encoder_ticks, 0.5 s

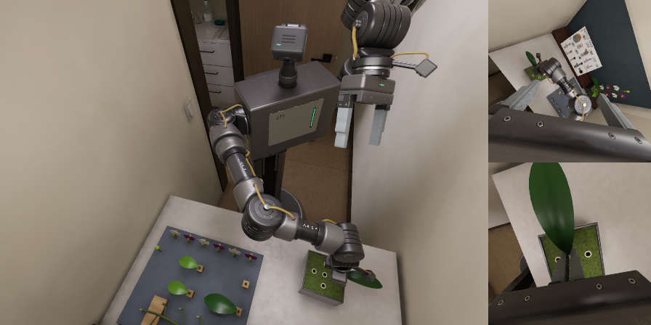R joints 91 6 -104 70 -68 3 105, 612 -46 180, 11 13 -99, 78 -63 0, 5. L joints 166 2 -112 86 -48 41 -153, 459 -57 735, 56 -31 -77, 8 -90 43, 110. Torso joints 869. Base. Camera 684 -368 1096, -58 16 -80, 35 94 -6
3081,2115,860,2846,1279,2082,3238,5,3934,2071,773,3031,1498,2510,313,110,869,0,0,2048

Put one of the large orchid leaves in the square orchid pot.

3074,2113,858,2840,1284,2078,3234,0,3934,2071,773,3031,1498,2510,313,110,869,0,0,2048
